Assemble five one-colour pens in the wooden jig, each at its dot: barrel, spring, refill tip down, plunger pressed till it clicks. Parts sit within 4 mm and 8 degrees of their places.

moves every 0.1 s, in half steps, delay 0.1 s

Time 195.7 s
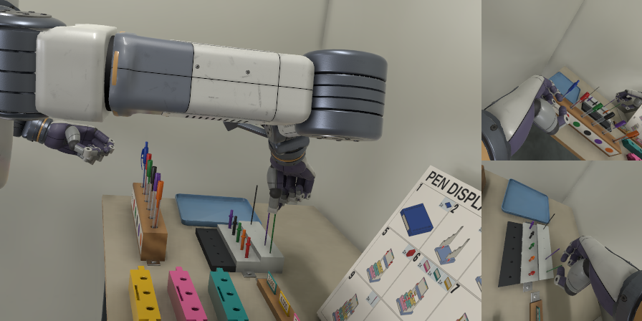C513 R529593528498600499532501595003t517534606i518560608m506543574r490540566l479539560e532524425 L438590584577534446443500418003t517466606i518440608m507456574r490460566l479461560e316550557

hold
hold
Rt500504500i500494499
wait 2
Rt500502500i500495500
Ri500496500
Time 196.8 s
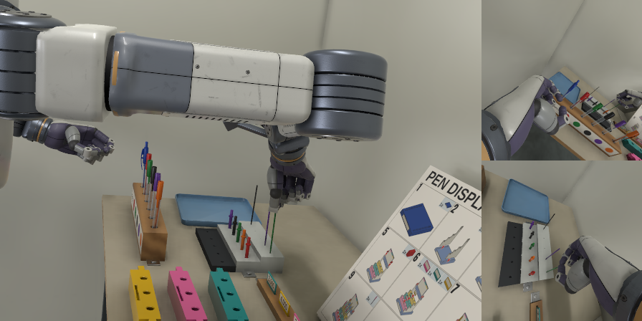C513 R529593528498600499532501595000t517539607i519553608m506543574r490540566l479539560e532524425 L438590584577534446443500418003t517466606i518440608m507456574r490460566l479461560e316550557

Rt501504497i501494496m500500497r500500497l500500497
Rl501500497
Rm500500497r500500497
Rm500500497r500500497l501501497
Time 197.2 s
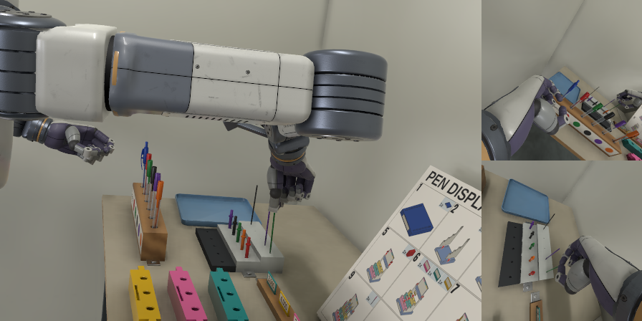C513 R529593528498600499532501595000t518539606i519552608m506543572r490540564l479539557e532524425 L438590584577534446443500418003t517466606i518440608m507456574r490460566l479461560e316550557

Rt501504498i501496498m500500497
Rt500502499i500498499m500500497r500500497l500500498
Rm500500497r500501498l500501499
Rm500501498
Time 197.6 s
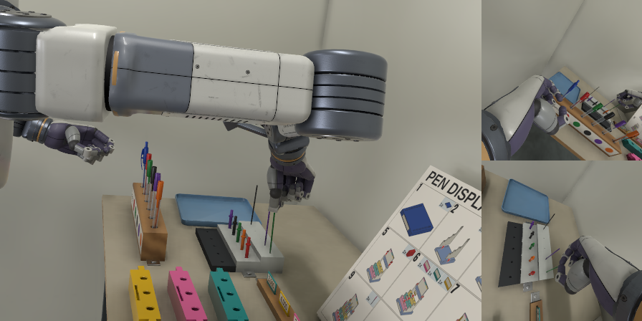C513 R529593528498600499532501595000t518539606i519552608m507543568r490540560l479540554e532524425 L438590584577534446443500418003t517466606i518440608m507456574r490460566l479461560e316550557

Rm500501500
R500498500
R500496500
R500492500
R500488500
R500486500
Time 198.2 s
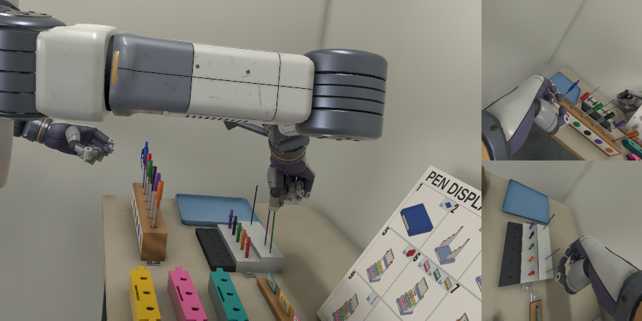C513 R529592528498600499532501595000t517539606i519552608m507544567r490541560l479541554e532524425 L438590584577534446443500418003t517466606i518440608m507456574r490460566l479461560e316550557

R500486500
hold
R500496502
hold
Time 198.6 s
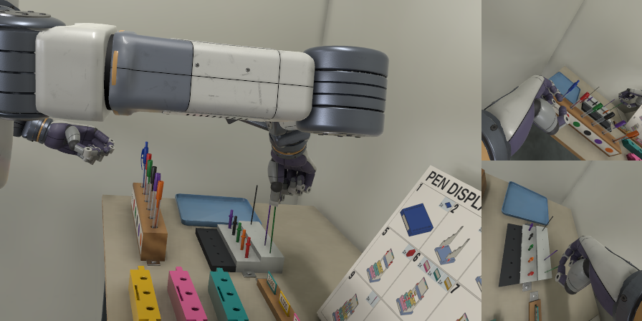C513 R529590528498600500532501595000t517539606i519552608m507544567r490541560l479541554e532523424 L438590584577534446443500418003t517466606i518440608m507456574r490460566l479461560e316550557

hold
hold
R500488500
R500474500
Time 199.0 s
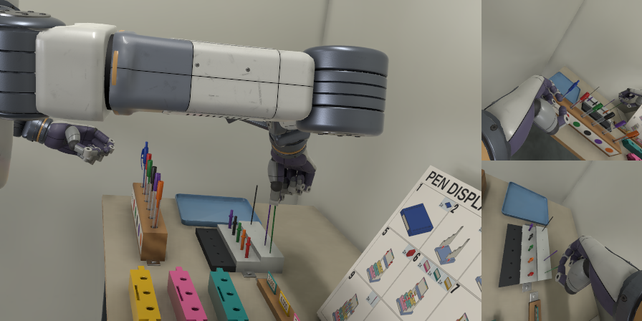C513 R529590528498600499532501595000t517539606i519552608m507544567r490541560l479541554e532523424 L438590584577534446443500418003t517466606i518440608m507456574r490460566l479461560e316550557

R493458503e498472498
R485448506
R471428514
R460414520
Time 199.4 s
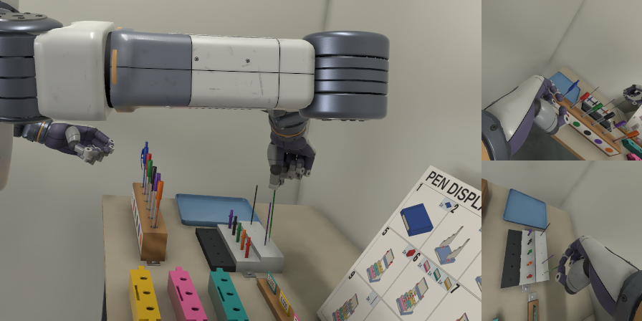C513 R528582528498600500532501595000t517539606i519552608m507544567r490541560l479541554e531519424 L438590583577534446443500418003t517466606i518440608m507456574r490460566l479461560e316550557

R445410527500498500500
R434416534
R420434542498494500500e483458552
R411450550500492500500e479462563
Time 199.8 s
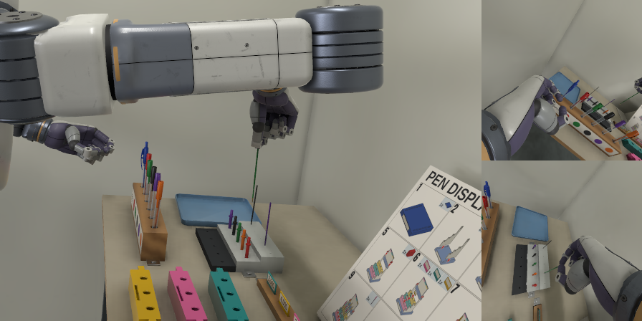C513 R516564534498600500531501595000t517539606i519552608m507544567r490541560l479541554e530511429 L438590584577534446443500418003t517466606i518440608m507456574r490460566l479461560e316550557

R406470555500490500500e476474571
R405484557500490498500e471482576
R403488559500490498500e467484580
R403490559502490500500e463486579
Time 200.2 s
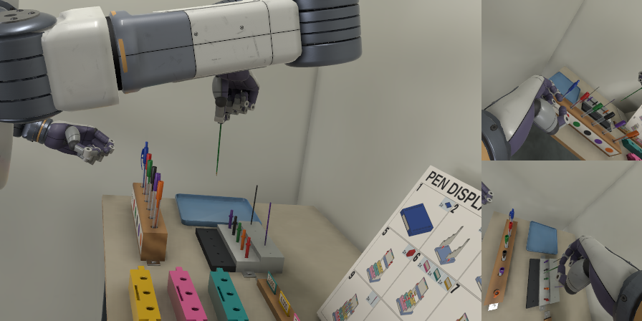C513 R499558544499600499525501597000t517539606i519552608m507544567r490541560l479541554e525505443 L438590584577534446443500418003t517466606i518440608m507456574r490460566l479461560e316550557

R401492559502490500500e459490578
R403494557500490500500e453492577
R408496554500492498500e451494573
R417500549502494500500e453496565
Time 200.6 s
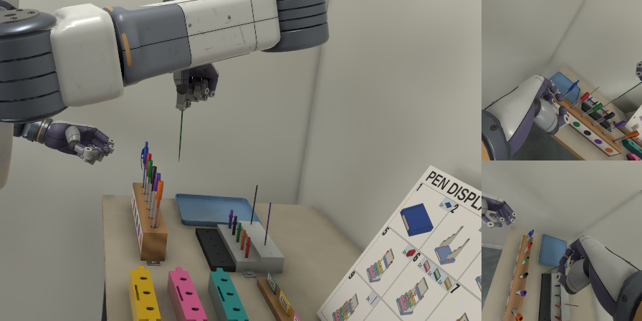C513 R477556557500600499518501598000t517539606i519552608m507544567r490541560l479541554e517503459 L438590584577534446443500418003t517466606i518440608m507456574r490460566l479461560e316550557

R437504538502496500500
R457508525
R478506513
hold
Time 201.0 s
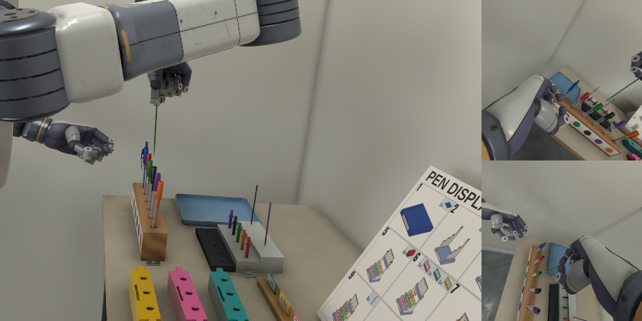C513 R466557564500600500515500599000t517539606i519552608m507544567r490541560l479541554e509503469 L437590584577534446443500418003t517466606i518440608m507456574r490460566l479461560e316550557

hold
hold
hold
hold
R501504496504500503500
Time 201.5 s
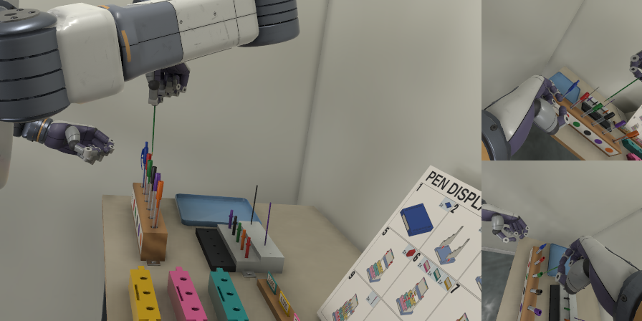C513 R465557564500600500516500599000t517539606i519552608m507544567r490541560l479541554e508503470 L438590584577534446443500418003t517466606i518440608m507456574r490460566l479461560e316550557

R501508492507500505500
R501514492
R499520494504500503500
R498528498
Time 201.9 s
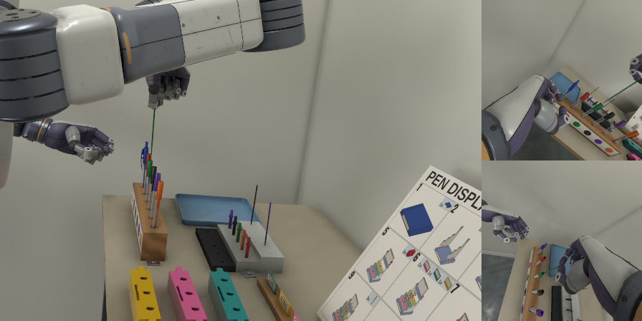C513 R465559563498600504516497599000t517539606i519552608m507544567r490541560l479541554e510504468 L438590583577534446443500418003t517466606i518440608m507456574r490460566l479461560e316550557

R500534500
R502534502
R502530502
R500526500
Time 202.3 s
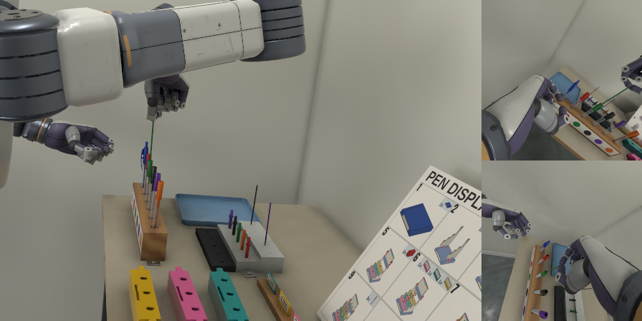C513 R465565563497600504516496599000t517539606i519552608m507544567r490541560l479541554e511508469 L438590584577534446443500418003t517466606i518440608m507456574r490460566l479461560e316550557

R500528500
R500540500e499514504
R502552502
R502558502
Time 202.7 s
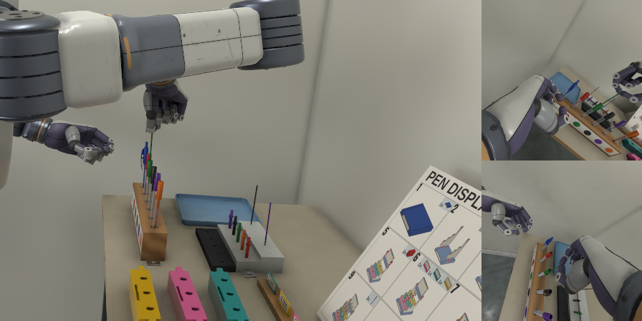C513 R465572563497600504516497599000t517539606i519552608m507544567r490541560l479541554e511511469 L438590584577534446443500418003t517466606i518440608m507456574r490460566l479461560e316550557

R502558502
R502550500
R502536500
R500518500
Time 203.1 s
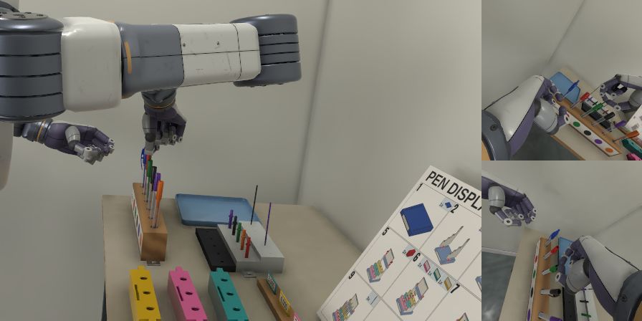C513 R466583563497600504516497599000t517539606i519552608m507544567r490541560l479541554e511517471 L438590584577534446443500418003t517466606i518440608m507456574r490460566l479461560e316550557

Ri501497498r500501501l500500501
hold
hold
hold
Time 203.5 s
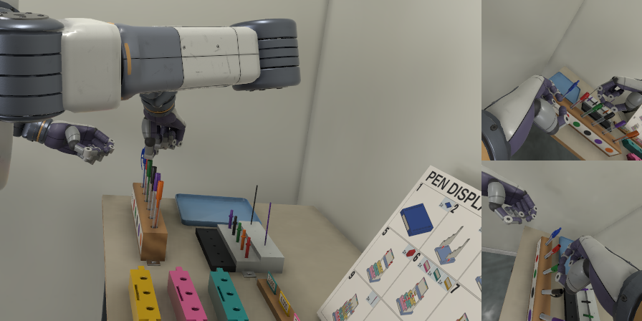C513 R466584563497600504516496599000t517539606i520552608m507544567r490541561l479541554e511519471 L438590584577534446443500418003t517466606i518440608m507456574r490460566l479461560e316550557

hold
hold
R500500500498500500500
hold
R500500500498500498500
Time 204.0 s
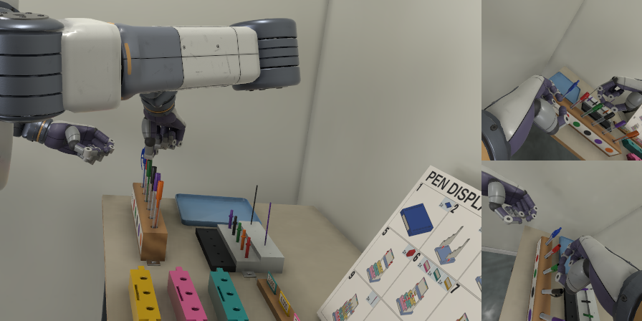C513 R466584563497600503516497599000t517539606i520552608m507544567r490542561l479541555e511519471 L438590584577534446443500418003t517466606i518440608m507456574r490460566l479461560e316550557

R500500500498500498500
hold
R500500500498500500500
R500500502498500498500
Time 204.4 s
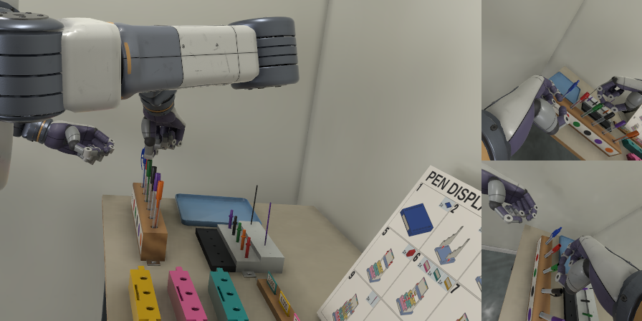C513 R466584563498600502516498599000t517539606i520552608m507544567r490542561l479541555e511518471 L438590584577534446443500418003t517466606i518440608m507456574r490460566l479461560e316550557

R500500502498500498500
hold
R500500500498500500500
hold
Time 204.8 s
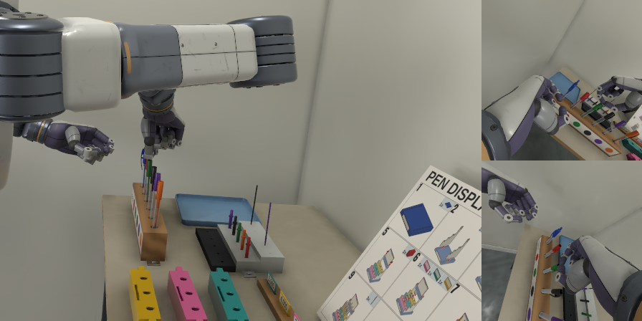C513 R466585564499600501515499599000t517539606i520552608m507544567r490542561l479541555e510518472 L438590584577534446443500418003t517466606i518440608m507456574r490460566l479461560e316550557

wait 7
R500502500
R500504500
R500508500
R500508500
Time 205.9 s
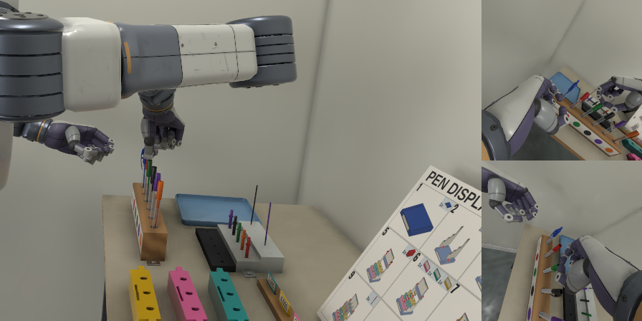C513 R466585563499600501515499599000t517539606i520552608m507544567r490542561l479541555e510518472 L438590584577534446443500418003t517466606i518440608m507456574r490460566l479461560e316550557

hold
hold
hold
hold
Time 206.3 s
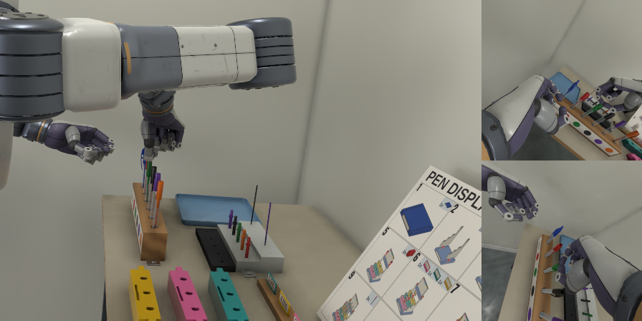C513 R466586564499600501515499599000t517539606i520551607m507544567r490542561l479541555e510518472 L438590584577534446443500418003t517466606i518440608m507456574r490460566l479461560e316550557

hold
Rt501501500i500499500
Rt500500501i500499500
Rt500498500i500502500
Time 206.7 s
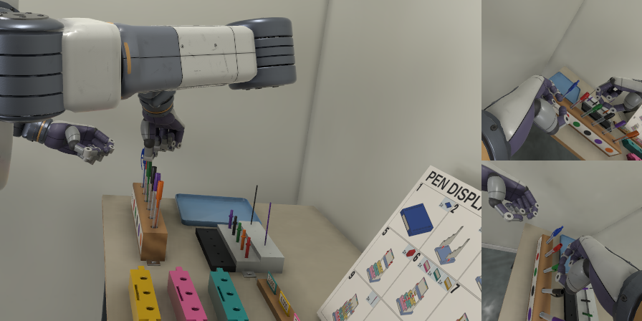C513 R466586564499600501515499599000t517539606i520551607m507544567r490542561l479541555e510518472 L438590584577534446443500418003t517466606i518440608m507456574r490460566l479461560e316550557

Rt500495500i500505500
Rt500493500i499508500m500500502r500500501l500499501
Rt500493500m500499504r500499503l500499503
Rm500499505r500498503l501498503
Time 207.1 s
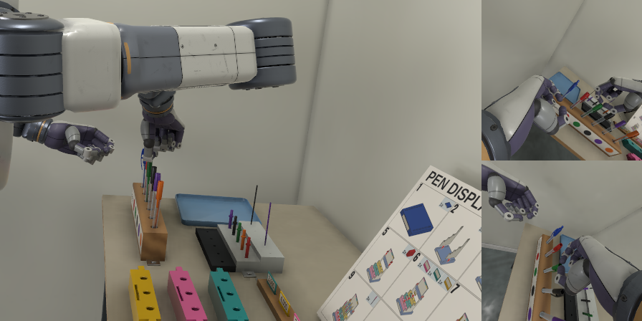C513 R466586563499600501515499599000t517535606i519556607m507544568r490542561l478540555e510519472 L438590584577534446443500418003t517466606i518440608m507456574r490460566l479461560e316550557

Rt500501500m500499504r500499503l501499503
Rt500503500m500500503l500500502
Rr500500502
Rl500500501
